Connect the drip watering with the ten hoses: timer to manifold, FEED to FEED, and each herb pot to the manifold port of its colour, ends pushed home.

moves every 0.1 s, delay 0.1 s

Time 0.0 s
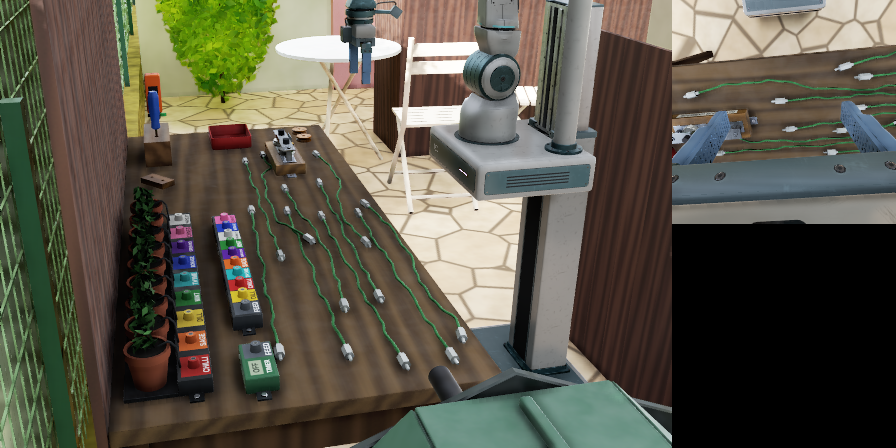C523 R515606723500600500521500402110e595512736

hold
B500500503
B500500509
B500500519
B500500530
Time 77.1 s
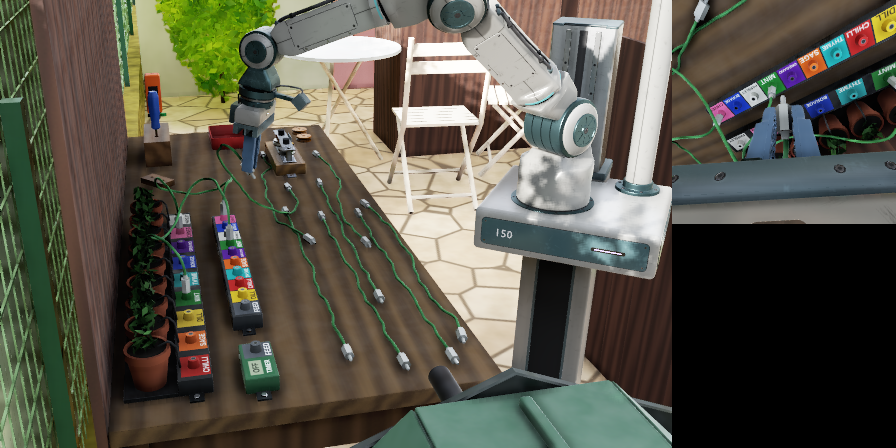C523 R456624609481598503482500402015e550543590

R456513485500480517500
R461521482499480517500
R468529482497481517500
R474535484495481516500
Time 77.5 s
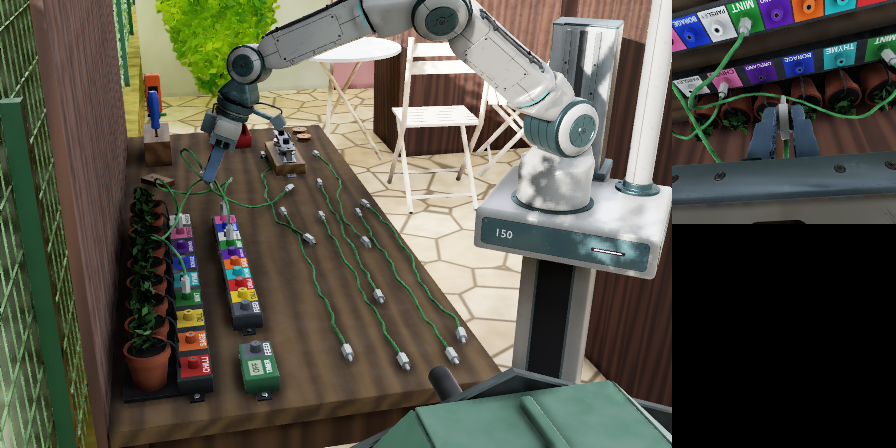C523 R437628605458591496512501401015e544547595

R480539487495481515500
R485539488494482515500
R491537491495486511500
R495531495496491507500
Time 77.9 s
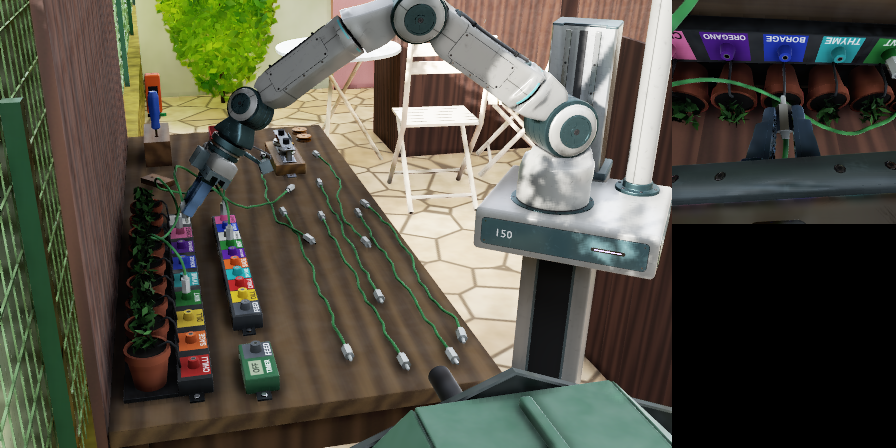C523 R427645599443579477538501408015e535551612

R498526495497495504500e487517528
R499519497e491513514
R500511498e496507505
R501504500e498503502
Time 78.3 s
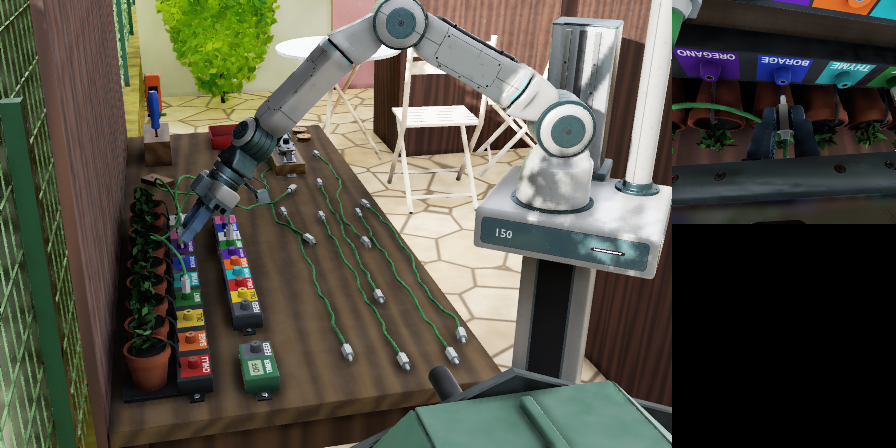C523 R425656598440574469546501411015e529558625

hold
hold
hold
hold
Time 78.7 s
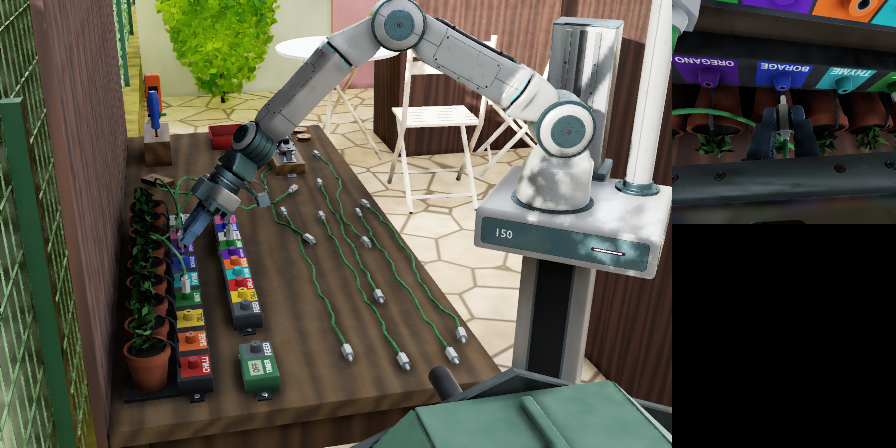C523 R425657598440574469546500411015e529559625

hold
R500500500
R500502500
R499505500
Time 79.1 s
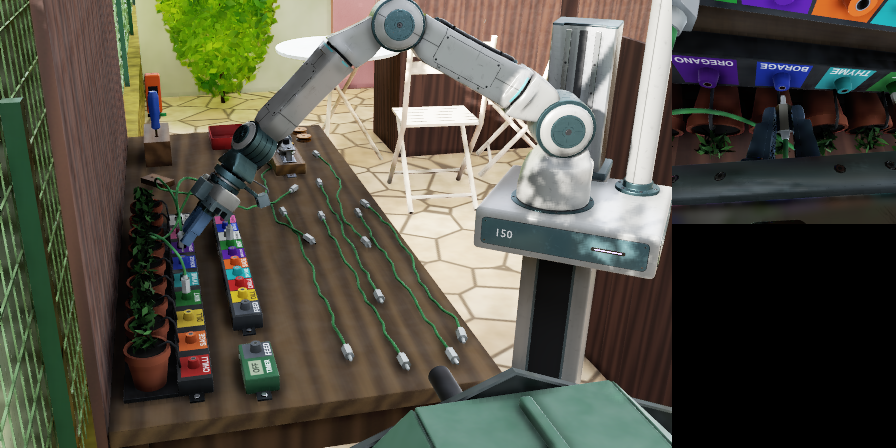C523 R425657598440574469546500411015e529559625

R499506500500501500500
R500506500
R501506500
R500506500
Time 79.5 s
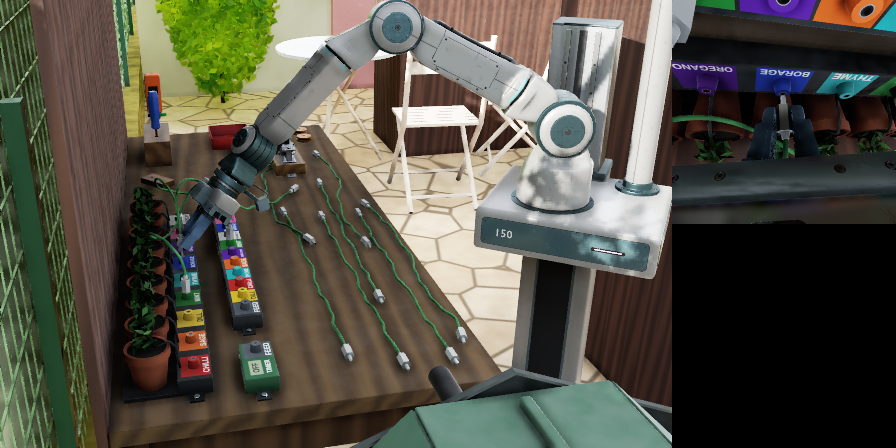C523 R425659598440574470545501411015e528560626

R500505500
R500507500
R500509500
R501510500
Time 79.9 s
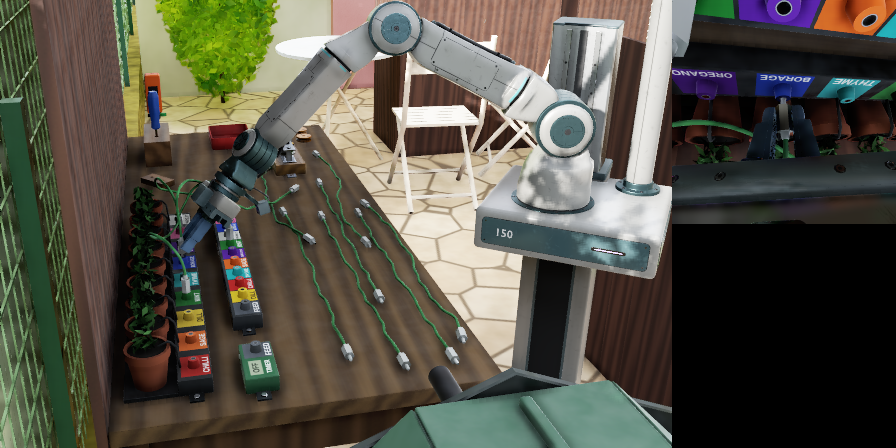C523 R425660598439573469545501411015e527562627

R501511500
R501513500
R500515500
R500517500
